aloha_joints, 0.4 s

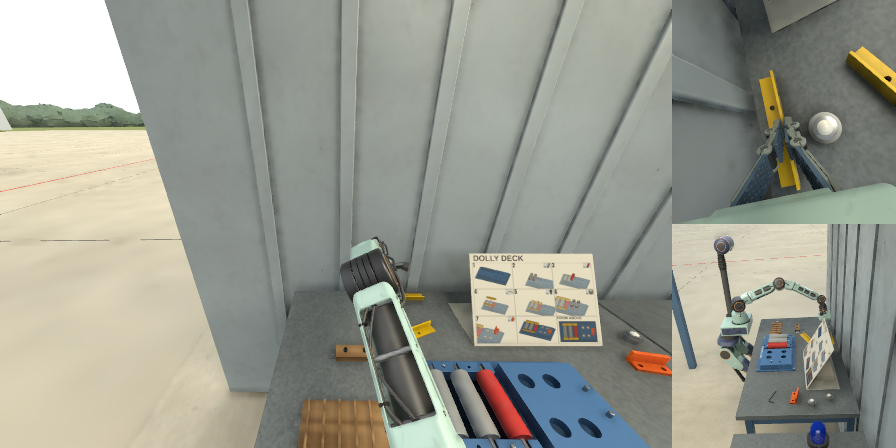R joints -15 65 -31 58 0 52 96, 728 -122 24, 15 -46 -87, -98 1 -18, 4. Torso joints 301. Base. Camera 12 135 664, 91 0 -41, 0 -100 0
[-0.263, 1.136, -0.545, 1.008, -0.001, 0.911, 1.678, 0.03, 0.301, 0.000, 0.000, 0.000]

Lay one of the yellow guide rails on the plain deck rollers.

[-0.285, 1.008, -0.563, 1.085, -0.018, 0.958, 1.635, 0.00, 0.302, 0.000, 0.000, 0.000]
